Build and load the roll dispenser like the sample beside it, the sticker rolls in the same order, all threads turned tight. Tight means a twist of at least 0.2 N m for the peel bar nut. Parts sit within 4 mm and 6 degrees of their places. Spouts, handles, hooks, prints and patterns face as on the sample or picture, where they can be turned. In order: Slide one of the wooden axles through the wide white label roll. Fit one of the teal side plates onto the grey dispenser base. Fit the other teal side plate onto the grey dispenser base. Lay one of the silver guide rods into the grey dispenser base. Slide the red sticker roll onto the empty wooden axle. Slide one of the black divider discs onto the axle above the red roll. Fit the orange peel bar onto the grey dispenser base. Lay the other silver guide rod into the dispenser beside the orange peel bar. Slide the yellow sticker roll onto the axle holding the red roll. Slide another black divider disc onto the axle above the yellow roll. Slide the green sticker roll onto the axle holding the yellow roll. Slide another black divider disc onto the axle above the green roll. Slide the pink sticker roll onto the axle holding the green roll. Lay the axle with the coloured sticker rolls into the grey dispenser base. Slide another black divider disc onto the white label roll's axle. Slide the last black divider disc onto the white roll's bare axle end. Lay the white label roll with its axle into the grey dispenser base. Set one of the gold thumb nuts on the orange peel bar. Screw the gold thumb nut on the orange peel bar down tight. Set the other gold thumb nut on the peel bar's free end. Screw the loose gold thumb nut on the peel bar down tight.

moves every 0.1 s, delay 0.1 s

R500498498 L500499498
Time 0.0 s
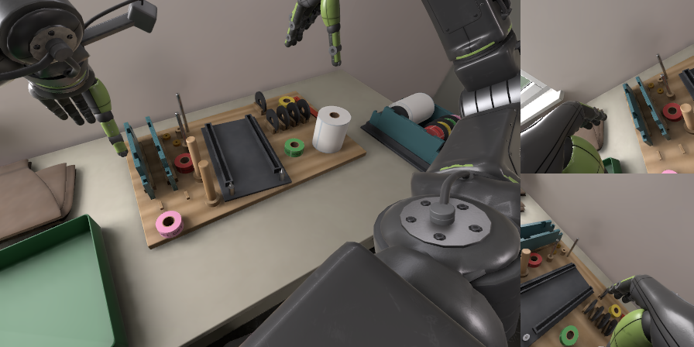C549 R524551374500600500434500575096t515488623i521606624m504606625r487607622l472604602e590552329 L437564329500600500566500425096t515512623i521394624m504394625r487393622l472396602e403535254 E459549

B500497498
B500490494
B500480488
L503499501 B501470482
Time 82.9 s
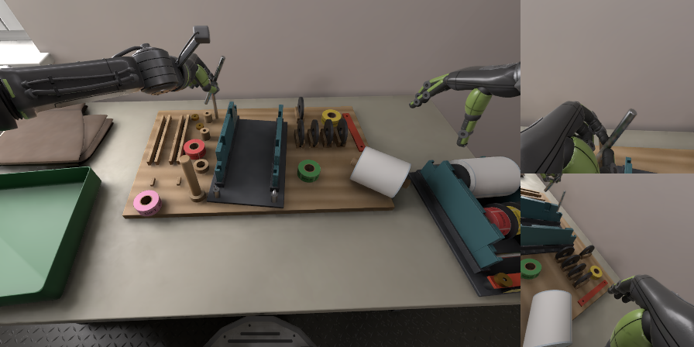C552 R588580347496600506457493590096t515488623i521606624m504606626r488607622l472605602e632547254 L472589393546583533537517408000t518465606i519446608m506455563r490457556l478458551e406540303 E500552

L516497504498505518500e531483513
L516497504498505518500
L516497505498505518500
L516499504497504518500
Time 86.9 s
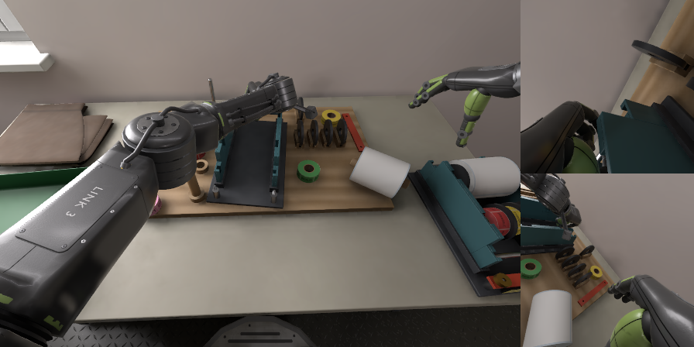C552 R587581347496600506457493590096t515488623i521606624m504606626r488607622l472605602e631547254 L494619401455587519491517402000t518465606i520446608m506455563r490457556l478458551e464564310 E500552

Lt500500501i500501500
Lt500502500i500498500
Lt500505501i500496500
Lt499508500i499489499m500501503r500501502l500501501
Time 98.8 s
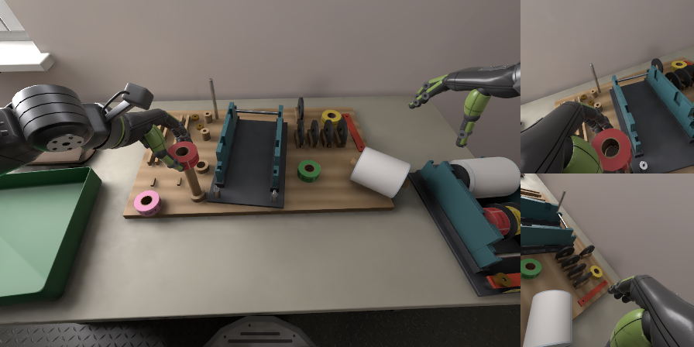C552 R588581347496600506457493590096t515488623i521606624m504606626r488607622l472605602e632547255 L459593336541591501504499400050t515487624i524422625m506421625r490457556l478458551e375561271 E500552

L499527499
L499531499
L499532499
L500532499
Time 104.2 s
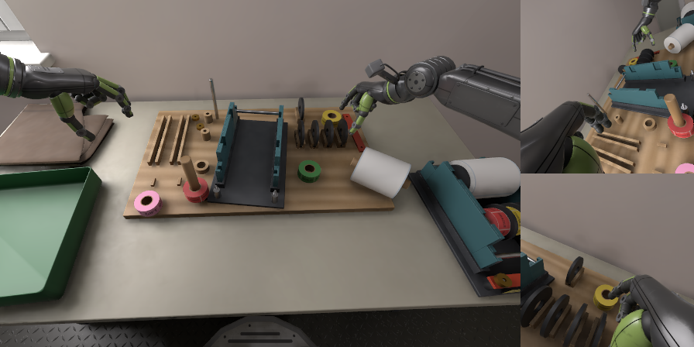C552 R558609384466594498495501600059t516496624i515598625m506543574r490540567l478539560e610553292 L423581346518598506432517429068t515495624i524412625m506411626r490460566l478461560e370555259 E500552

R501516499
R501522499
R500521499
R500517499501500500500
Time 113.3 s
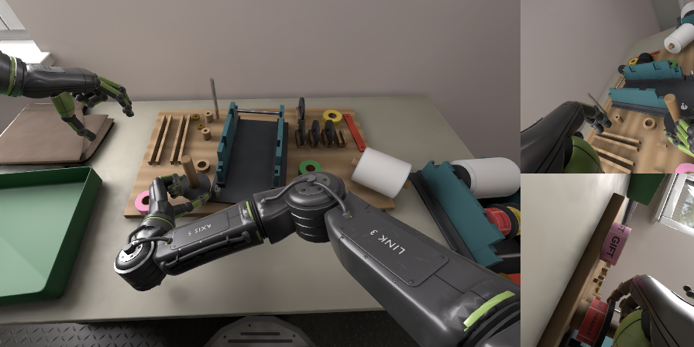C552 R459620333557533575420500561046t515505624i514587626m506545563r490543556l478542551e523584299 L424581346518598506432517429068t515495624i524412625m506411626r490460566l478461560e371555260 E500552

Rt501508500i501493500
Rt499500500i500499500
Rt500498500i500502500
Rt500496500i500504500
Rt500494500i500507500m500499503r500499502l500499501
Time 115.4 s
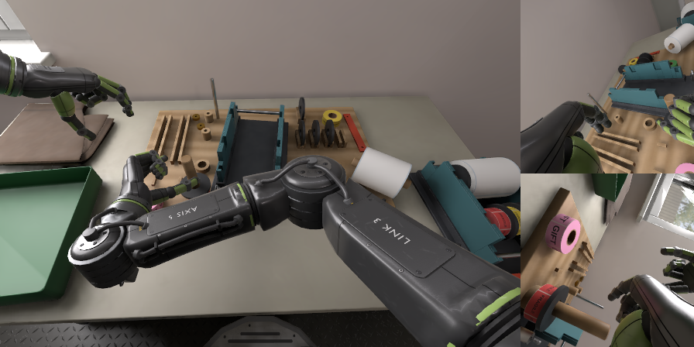C552 R456599329557533575420500561056t515498624i515595625m506544574r490540566l479539560e521576301 L424581346518598506432517429068t515495624i524412625m506411626r490460566l478461560e371555260 E500552

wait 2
Rt500499500i500502500
Rt500496500i500505500
Rt500493500i500508499
Rt500492499i500508498
Rt500494499
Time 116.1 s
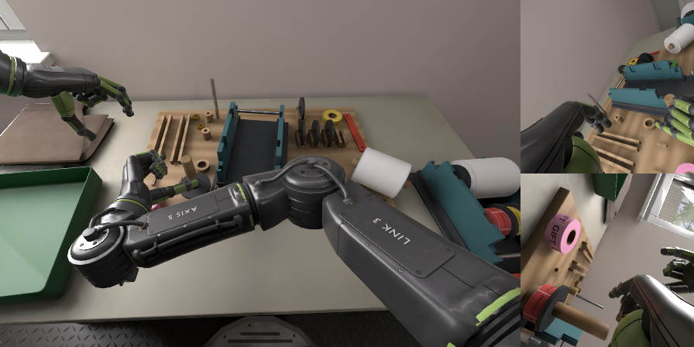C552 R456599329557533575420500561068t515491624i515604624m506544574r490540566l479539560e520576301 L424581346518598506432517429068t515495624i524412625m506411626r490460566l478461560e371555259 E500552

hold
hold
hold
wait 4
R510496504501504504500t500504501i500498501e505506500
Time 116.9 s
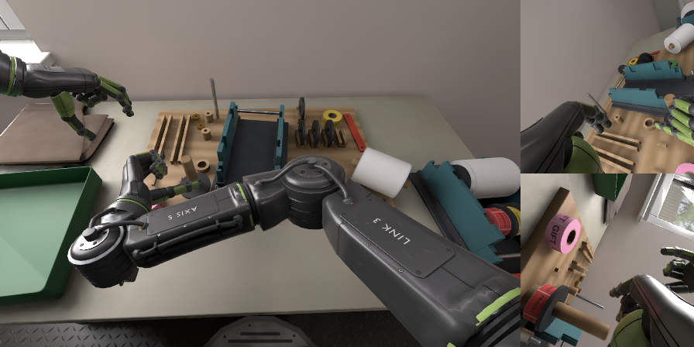C552 R456599329557533575420500561070t515488623i515603625m506544574r490540566l479539560e520576301 L424581346518598506432517429068t515495624i524412625m506411626r490460566l478461560e371555259 E500552

R519492510503508508500t501516501i500488501e511513500
R525491515504511511500t501516500e515519499
R528490517504512512500t500513496i500489496e515515500
R530489517504513512500t500509490i500490488e515508503
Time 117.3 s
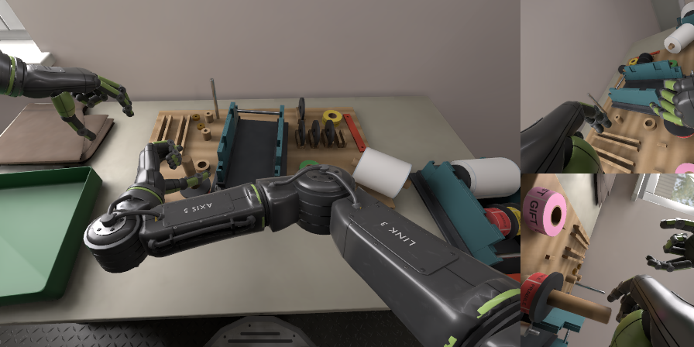C552 R466596335562539568431486571047t516505623i515590625m506544574r490540566l479539560e527583302 L424581346518598506432517429068t515495624i524412625m506411626r490460566l478461560e371555259 E500552

R530489517504514513500t500511484i501488483e514510500
R529491517504514513500t501510486i501490486e512518495
R530493517505513512500t501512491i501490493e511520493
R530494517505513512500t499501499i499501501e511516495 L501499499
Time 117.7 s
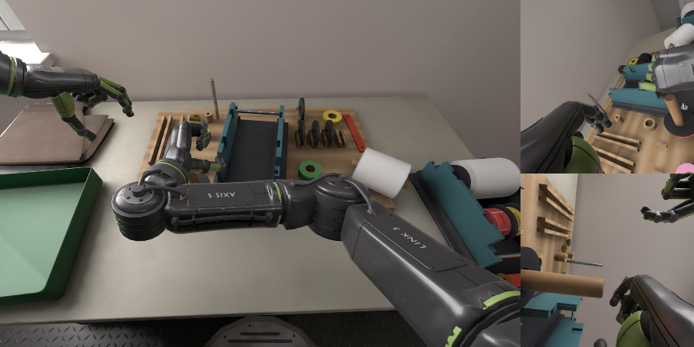C552 R477593342566547558449472581029t516516608i516576608m506544574r490540566l479539560e532587301 L424581346518598506432517429068t515495624i524412625m506411626r490460566l478461560e371555259 E500552

R530494517505513512500t500505499i501496499m500500498r500500498l500500498e510511496
R530495517504513512500i500497499m499500500r500500501l500501500e509509497
R530496517504513512500t501504499i501498499m500500501r500500501l500500501e509507498
R530498517504514513500t500499500i500499500m500500501r500500501l500500501e509506499
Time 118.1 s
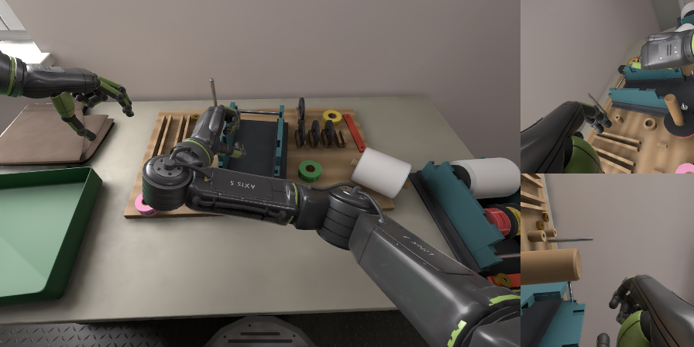C552 R491592350567558546476458588020t516522606i517572608m506544574r490540566l479539559e538594299 L423581346518598506432517429068t515495624i524412625m506411626r490460566l478461560e371555259 E500552

R530497517505514513500t500500499i500497499m500500499r500500499l500500499e508504499
R530498517505513512500t500501500i500498500m500500499r500500499l500500499
R530498517504513512500t500501500i500497500
R530498517504513513500i500500501m500500501r500500501l500500501
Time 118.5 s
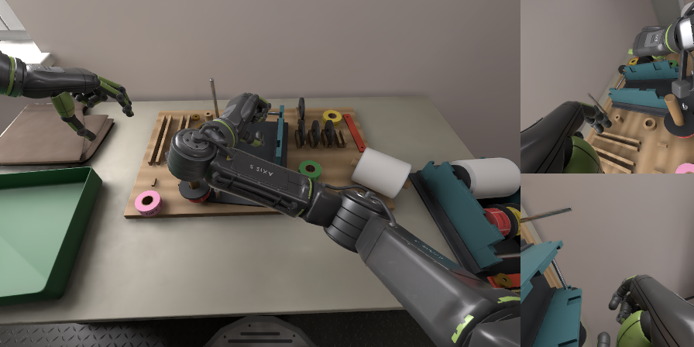C552 R504592358563568537503451587019t516523606i517570608m506544574r490540565l479539559e543596299 L423581346518598506432517429068t515495624i524412625m506411626r490460566l478461560e371555259 E500552

R531497517505513513500t500501500
R531498517505513512500i500501500e510497504
R531498517504513512500e510494506
R531497517504513512500e510493506
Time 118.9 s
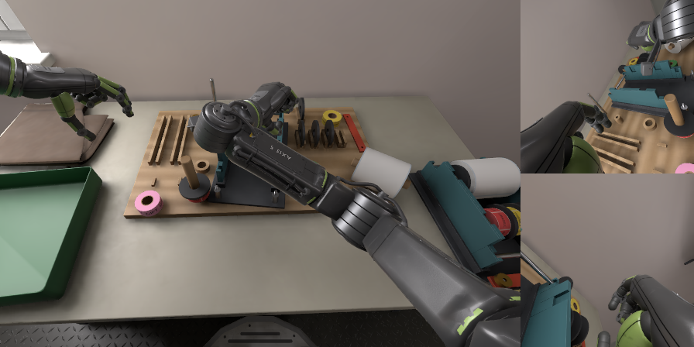C552 R515592365557576530526448582018t516524606i517570608m506544574r490540566l478539560e546595300 L423581346518598506432517429068t515495624i524412625m506411626r490460566l478461560e371555259 E500552

R531497516504513513500e508494505
R531498516504514513500
R531498516504513513500
R531498516505513512500
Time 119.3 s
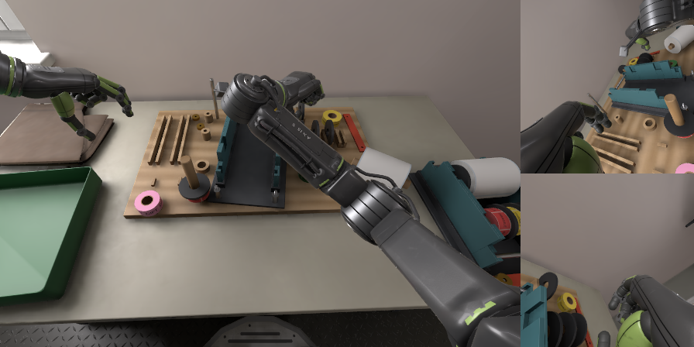C552 R529591373545586523554453569018t516524606i517570608m506544574r490540566l478539560e550593302 L423581346518598506432517429068t515495624i524412625m506411626r490460566l478461560e371555259 E500552

R531499516505513512500
R531502516504513513500
R532505516504513513500
R532508516505513512500e509492505
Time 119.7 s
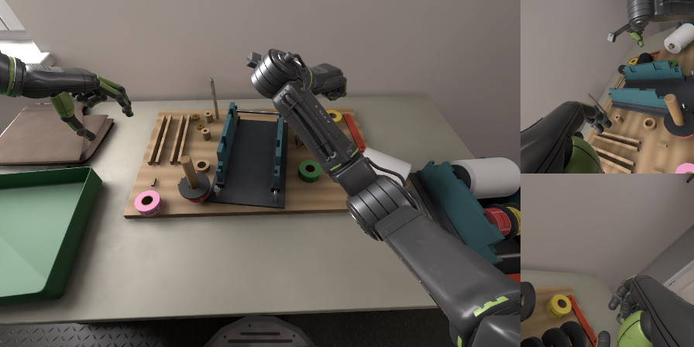C552 R542593381532592521575462554018t516524606i517570608m506544574r490540566l478539560e552591303 L423581346518598506432517429068t515495624i524412625m506411626r490460566l478461560e371555259 E500552

R531512516505513512500e510492505
R531518516504513513500
R531525515504513513500
R531531515505513512500
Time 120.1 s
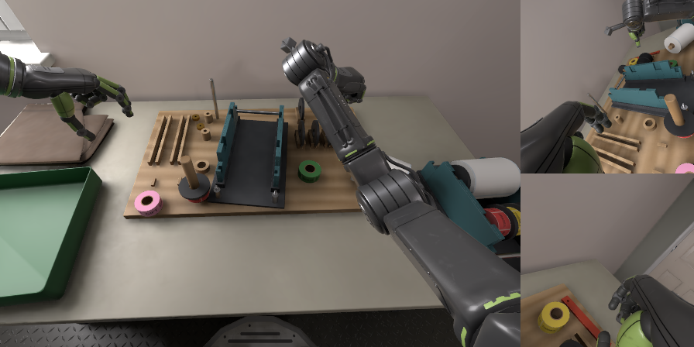C552 R555601388519596521590475535018t516524606i517570608m506544574r490540566l478539560e556589304 L423581346518598506432517429068t515495624i524412625m506411626r490460566l478461560e371555259 E500552

R532537516504514512500
R532539516504513513500
R530537514505512512500
R524529511504510509500
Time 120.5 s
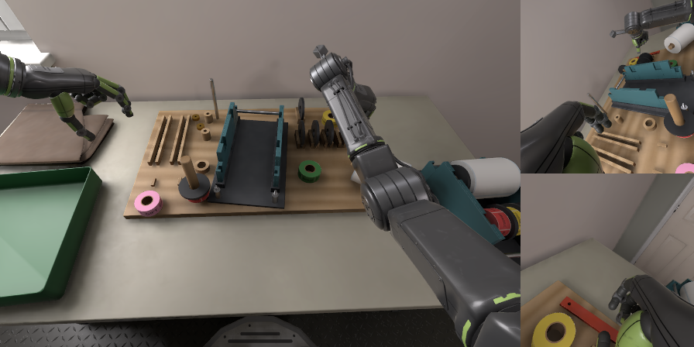C552 R567618396505597524598491515018t516524606i517570608m506544574r490540566l478539560e557587305 L423581346518598506432517429068t515495624i524412625m506411626r490460566l478461560e371555259 E500552

R516519507503507507500
R508509503
hold
R501498499500500500500
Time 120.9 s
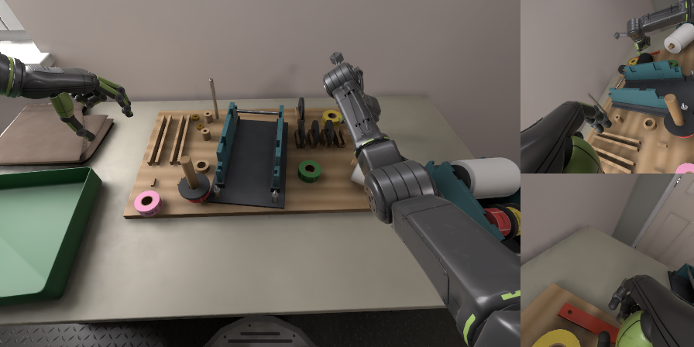C552 R571624398501596527600497509018t516524606i517570608m506544574r490540566l478539560e557585306 L423581346518598506432517429068t515495624i524412625m506411626r490460566l478461560e371555259 E500552

hold
hold
R501506498
R501511498
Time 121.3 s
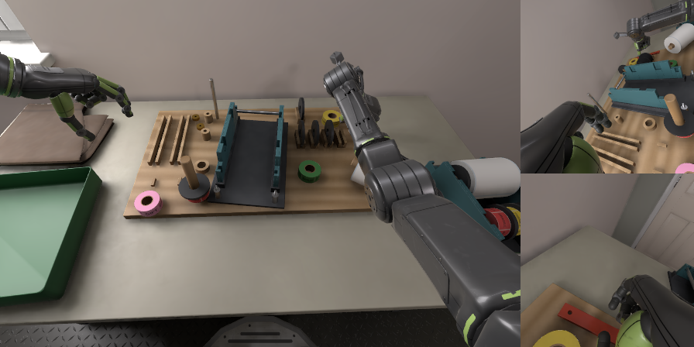C552 R571624398501596527600497509018t516524606i517570608m506544574r490540566l478539560e557585307 L423581346518598506432517429068t515495624i524412625m506411626r490460566l478461560e371555259 E500552

R501515498
R501514499
R501513499500501500500
R501509499
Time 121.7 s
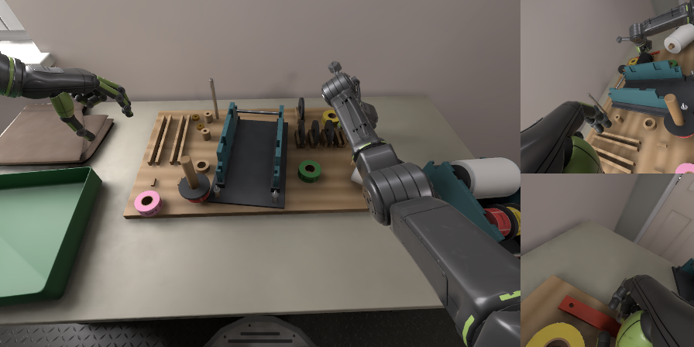C552 R572632398501597526600497508018t516524606i517570608m506544574r490540566l478539560e556585306 L423581346518598506432517429068t515495624i524412625m506411626r490460566l478461560e371555259 E500552

R500504499
R500501498
hold
Rt500499501
Rt501504501i501495500
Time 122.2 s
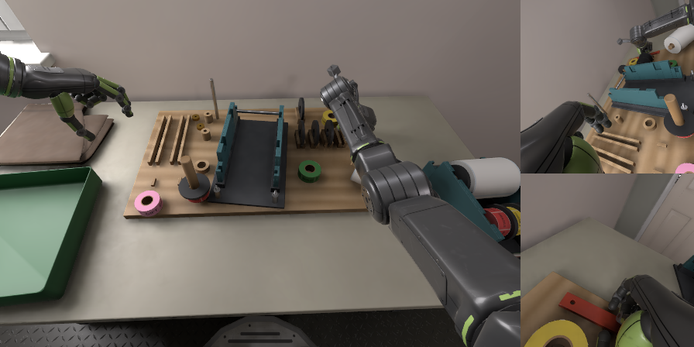C552 R571632398501596526600497508017t517524606i517570608m506544574r490540566l478539560e556585306 L423581346518598506432517429068t515495624i524412625m506411626r490460566l478461560e371555259 E500552

hold
Ri500495500
Rt500503500i500495500
Ri500495500
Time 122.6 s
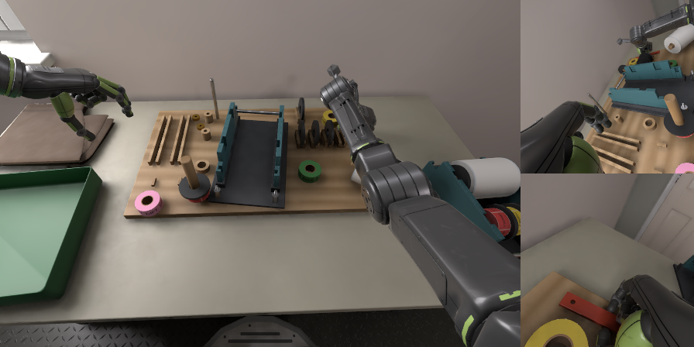C552 R571632398501596526600497508012t518527607i517565608m506544574r490540566l478539560e556585307 L423581346518598506432517429068t515495624i524412625m506411626r490460566l478461560e371555259 E500552

Rt500503500i500501500
Rt500504500i500502500
Rt500504500
Rt500501500i500499500
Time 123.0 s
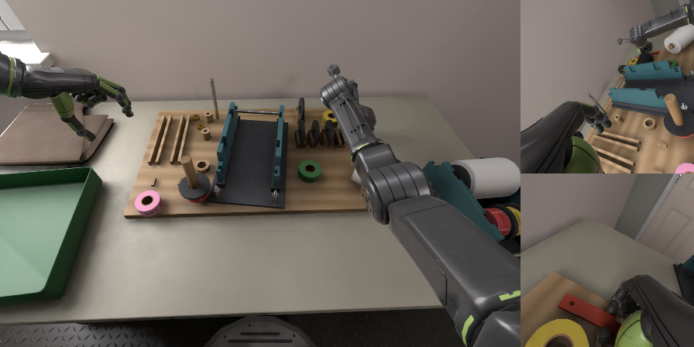C552 R571632398501596526600497508010t518530607i518565608m506544574r490540566l478539560e556585306 L423581346518598506432517429068t515495624i524412625m506411626r490460566l478461560e371555259 E500552

Rt500502499i500496499m500500499r500500499l500500499
Rt500505498i501493497m500500497r500500497l501500497
Rt500507497i501492496
Rm500500497r500500497
Rt500508497i501493497m500500497r500500497l501500497
Rm500500497r500500497
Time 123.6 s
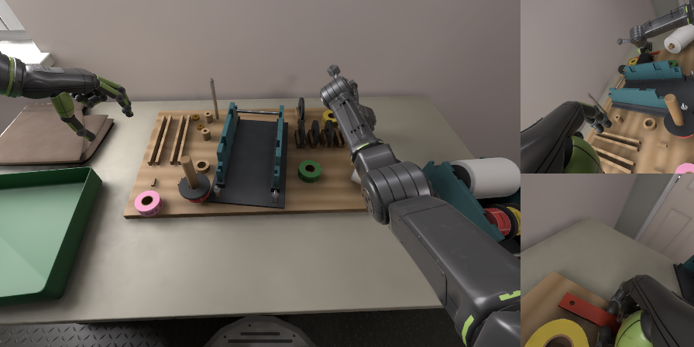C552 R571633398501596526600497508008t518530606i518563607m506544571r490540563l479539557e556585306 L423581346518598506432517429068t515495624i524412625m506411626r490460566l478461560e371555259 E500552

Ri501492497m500500497r500500497
Rm500500497r500500497l500500498
hold
R501499499m500500497r500501497l500500498
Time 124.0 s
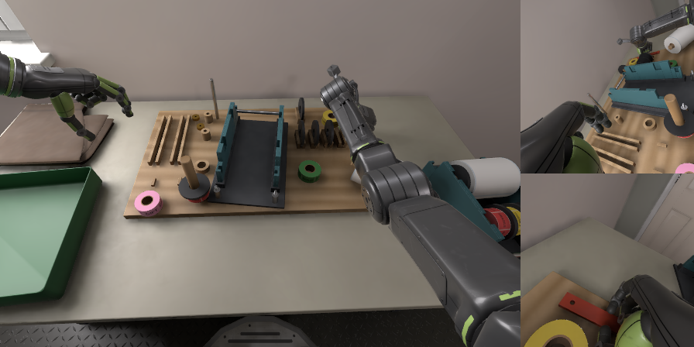C552 R571632398501596526600497508008t518530606i518563608m506544567r490540560l479539554e556585306 L423581346518598506432517429068t515495624i524412625m506411626r490460566l478461560e371555259 E500552

R501495499
R501489499t500506497i501493497m500500497l500501499
R501485499t501504498i501496498m500501498r499501499l500501499
R501483498t501503498m500501499r499502500
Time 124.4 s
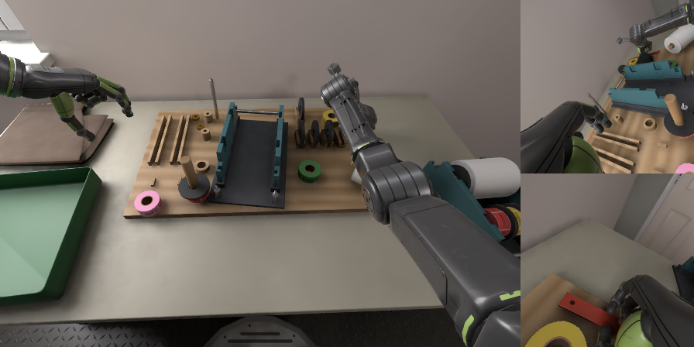C552 R571630398501597526600497508008t517530606i518563608m506544564r491541557l479540552e557585306 L423581346518598506432517429068t515495624i524412625m506411626r490460566l478461560e371555259 E500552

R499481496500498500500t500503498m500501501l500501500
R497477493500495500500t500504498i501495498m500500501
R493473487500489500500t500505498r500501499l500501500
R488469480500484500500t500506497i501494497m500500499l500501499e516523486
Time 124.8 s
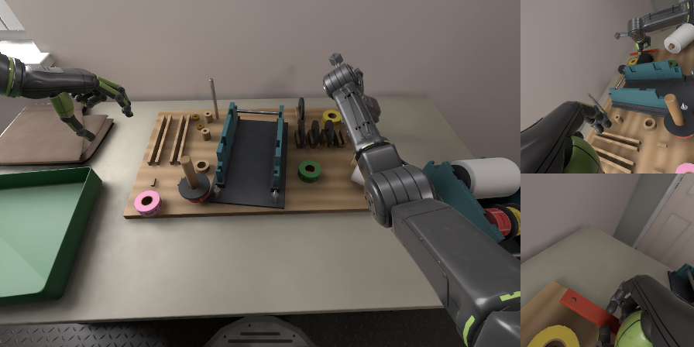C552 R570621396500596526599497513008t518530606i518563608m506545564r490542557l478541552e560590304 L423581346518598506432517429068t515495624i524412625m506411626r490460566l478461560e371555259 E500552

R485467477500482500500i501493496
R484467476500481500500t500507497i501492496
R483469475500481501500
R482471474500481501500
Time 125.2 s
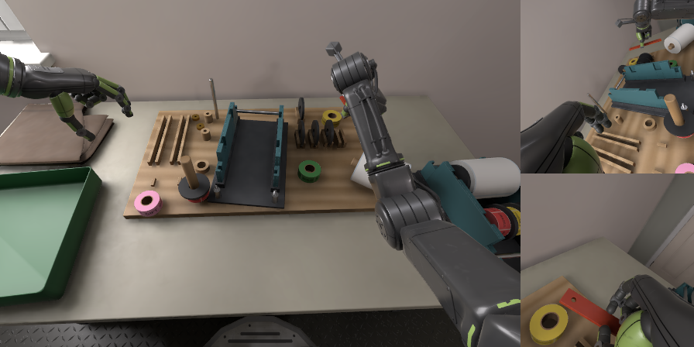C552 R564609388494596526593496536008t518530606i518563608m506545563r490543556l478542551e565596299 L423581346518598506432517429068t515495624i524412625m506411626r490460566l478461560e370555259 E500552

R480476473500481500500
R477480471500481500500e514506493
R474486467499481500500e517505492
R471492464499481500500e511508490
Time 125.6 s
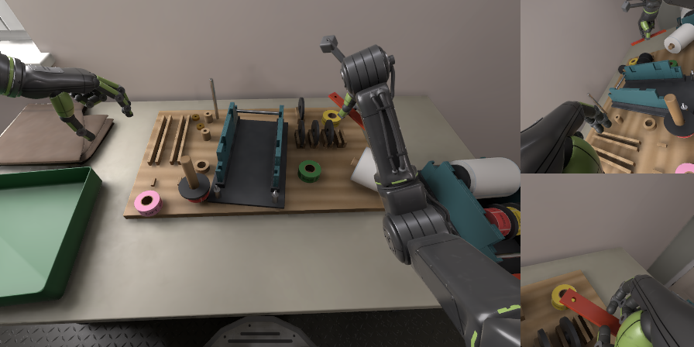C552 R554598374486596523577496563008t518530607i518563608m506545563r490543556l478542551e571601294 L423581346518598506432517429068t515495624i524412625m506411626r490460566l478461560e371555259 E500552

R467497462499481501500
R465501461499481501500
R464502460500481501500
R464502459500481501500
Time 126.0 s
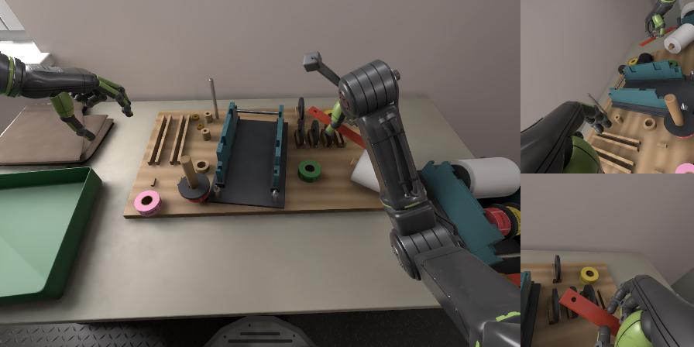C552 R539597357480596518556496582008t518530607i518563608m506545563r490543556l478542551e571607288 L423581346518598506432517429068t515495624i524412625m506411626r490460566l478461560e371555259 E500552

R463503460500481500500e497510490
R461504461499482500500e504503495
R459508466499483501500e499503497
R456511472499485501500e494503499
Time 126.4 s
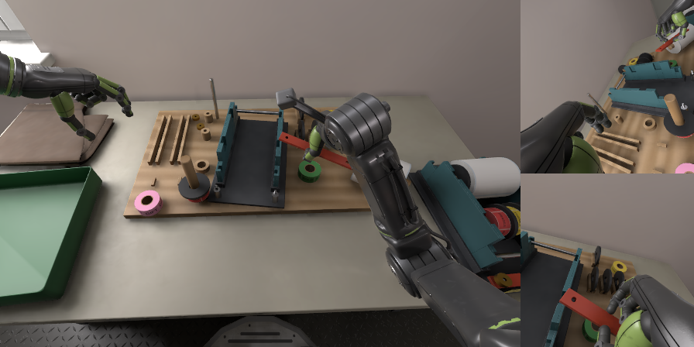C552 R523599340476596512532496595008t518530607i518563608m506545563r490543556l478542551e571611285 L423581346518598506432517429068t515495624i524412625m506411626r490460566l478461560e371555259 E500552

R453516481499488501500i501493497e492500503
R452519489500491501500e494493509
R452522494500493501500i502492496e494489514
R455521497500495500500e493485517
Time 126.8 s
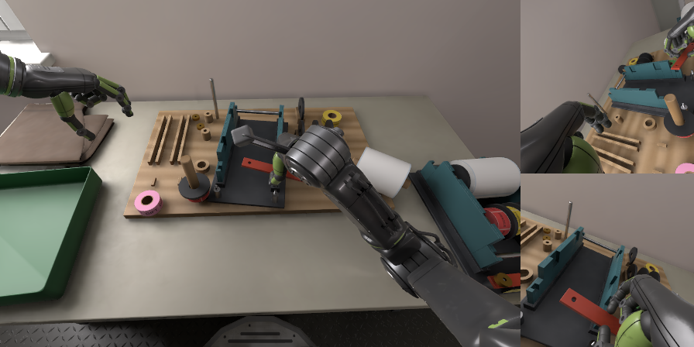C552 R502607333474596508516496599008t518530607i518563608m506545563r490543556l478542551e568608288 L423581346518598506432517429068t515495624i524412625m506411626r490460566l478461560e371555259 E500552

R464517498500496501500e493485516
R476511499500497501500e495489512
R488505500e497494506
R497500500e498497502
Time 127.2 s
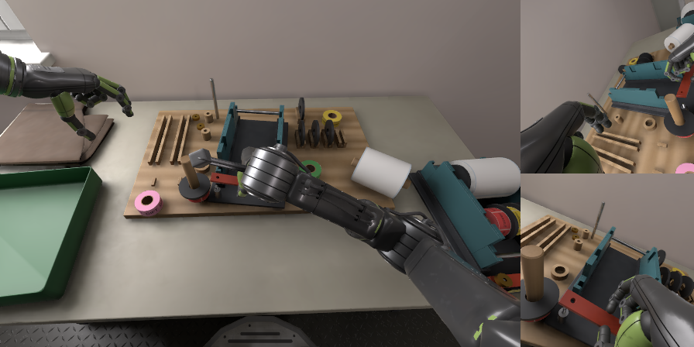C552 R489614332474596506510497599008t518530607i519563608m506545563r490543556l478542551e566604293 L423581346518598506432517429068t515495624i524412625m506411626r490460566l478461560e371555259 E500552

Rt499505497i500495497
Rt500503498i500497498
R501499500500500500500m500500501r500500501l501499501
R501502500498501496500e497492508
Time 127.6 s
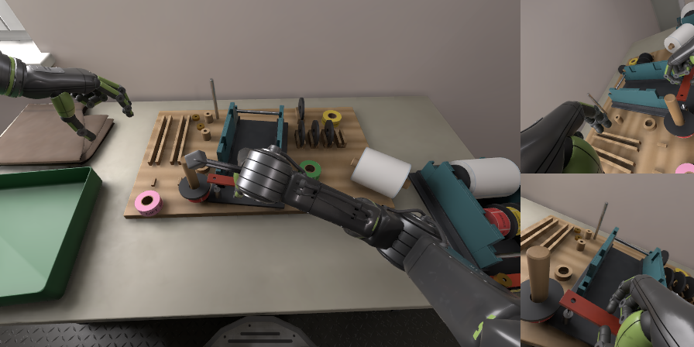C552 R488614332474596506510497599008t518531606i518563608m506545563r490543556l478542551e566604293 L423581346518598506432517429068t515495624i524412625m506411626r490460566l478461560e371555259 E500552

R500504500496501492500m500500502e494484515
R500505501496501490500i500496498e492480517
R501504501496502491500e492481515
R501502500498501494500i500496499e495488510
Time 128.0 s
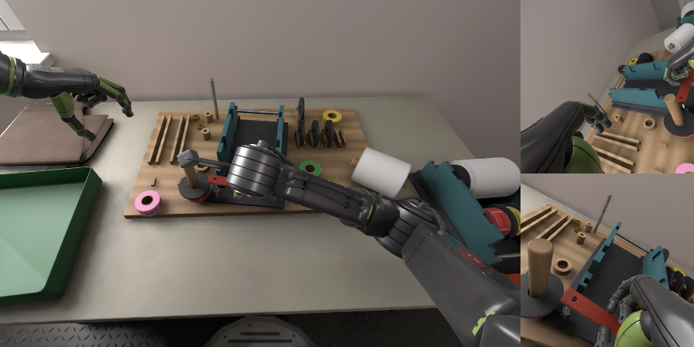C552 R488616332483599502511500599008t518531606i518563608m506545565r490543557l479541552e564598298 L423581346518598506432517429068t515495624i524412625m506411626r490460566l478461560e371555259 E500552

R501500499499500498500i501496499l500500501
hold
R501498499r500499501
hold
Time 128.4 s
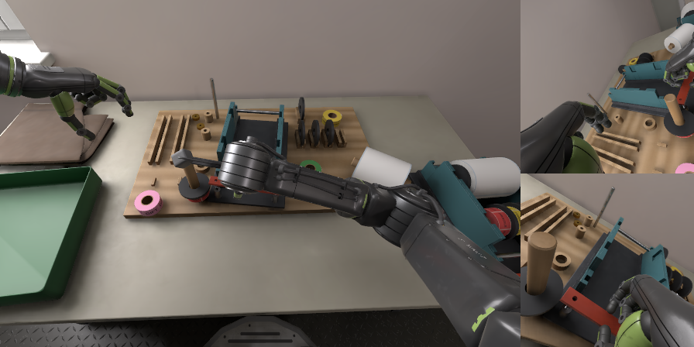C552 R488617332489599500512502599008t518531606i518563608m506545565r490543557l478541553e563595301 L423581346518598506432517429068t515495624i524412625m506411626r490460566l478461560e371555259 E500552

R500499499500498500500e502497502
R500500498500497500500e505494503
R501501498e505493503
R501502499501499500500e504494503
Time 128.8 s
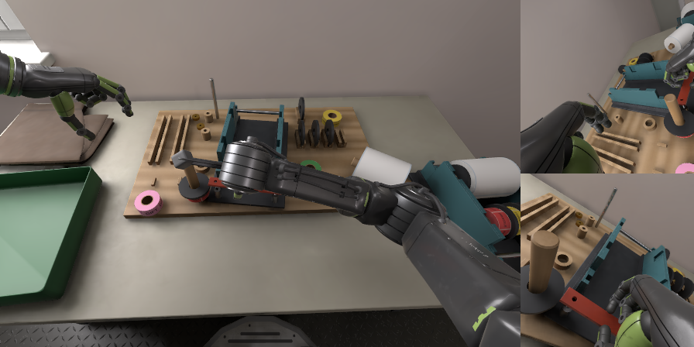C552 R488617332489599499510502600008t518531606i518563608m506545565r490542558l478541553e565593301 L423581346518598506432517429068t515495624i524412625m506411626r490460566l478461560e371555259 E500552

R501502499e502497502
R501500499
hold
hold
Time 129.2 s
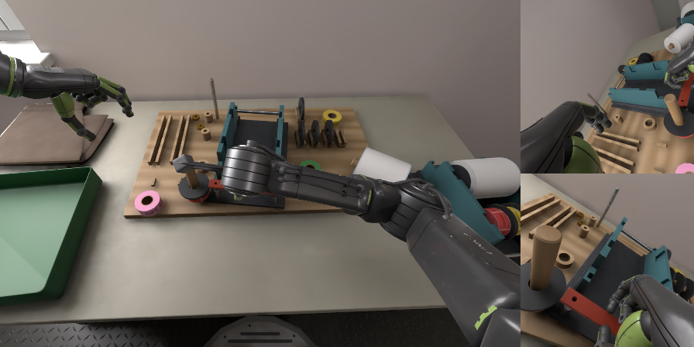C552 R488618332489599500509501600008t518531606i518563608m506545565r490542558l478541553e565593302 L423581346518598506432517429068t515495624i524412625m506411626r490460566l478461560e371555259 E500552

R501500500
R501502500
R501503500
R501502499
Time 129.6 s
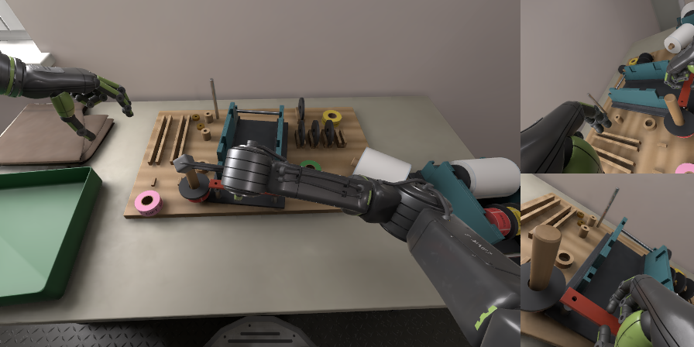C552 R488619332489599500509501600008t518531606i518563608m506545565r490542558l478541553e565593302 L423581346518598506432517429068t515495624i524412625m506411626r490460566l478461560e371555259 E500552

R501502499
R501502499
hold
hold
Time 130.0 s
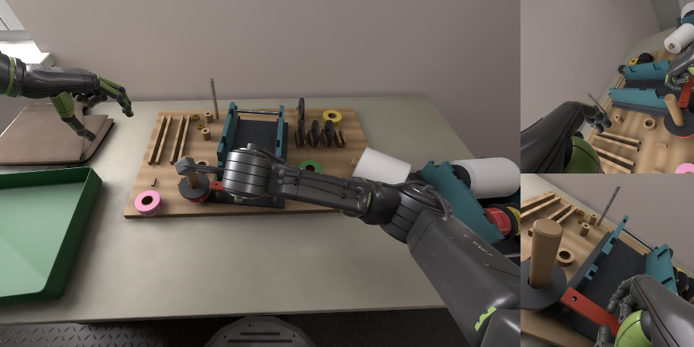C552 R488621332489599500509501600008t518530606i518563608m506545565r490542558l478541553e566593301 L423581346518598506432517429068t515495624i524412625m506411626r490460566l478461560e371555259 E500552

hold
R501500499
R501501499
R501502499
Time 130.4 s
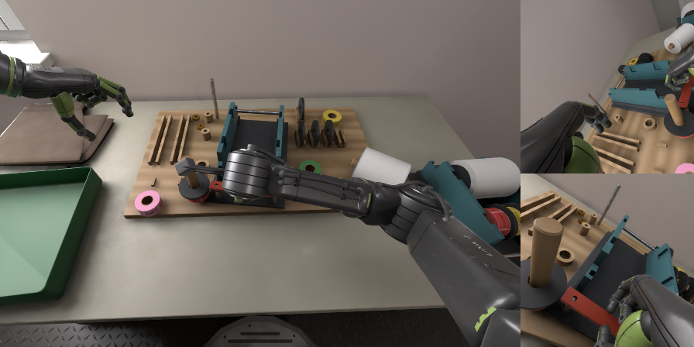C552 R488621332489599500509501600008t518530606i518563608m506545565r490542558l478541553e566594301 L423581346518598506432517429068t515495624i524412625m506411626r490460566l478461560e371555259 E500552

R501502499
R502503499
R502503499
R501501499
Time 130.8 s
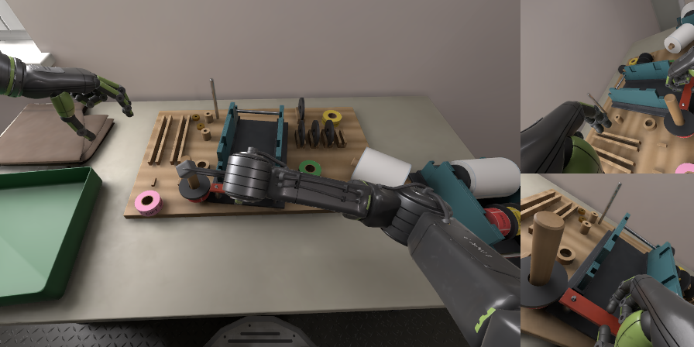C552 R488623332489599500509501600008t518530606i518563608m506545565r490542558l478541553e566594301 L423581346518598506432517429068t515495624i524412625m506411626r490460566l478461560e371555259 E500552

hold
hold
Lt500501500i499499500m500501500
Lt500504500i498495500m499513496
Lt500510500i495489500m499535480
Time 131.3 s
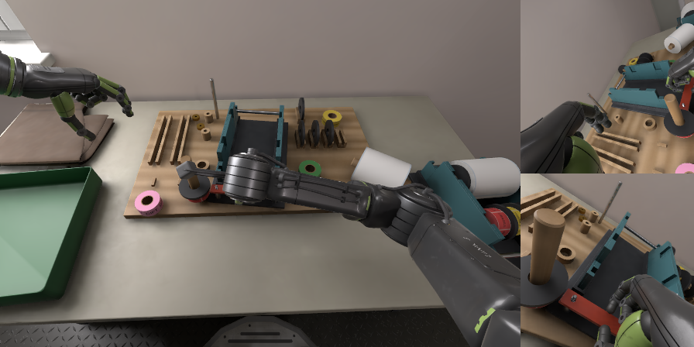C552 R488623332489599500509501600008t518530606i518563608m506545565r490542558l478541553e566594301 L423581346518598506432517429068t515496624i523410626m506415625r490460566l478461560e371555259 E500552

Lt500515499i494485499m500540462
Lt500513499i494491499m501529459
Li496494498
Li498498499
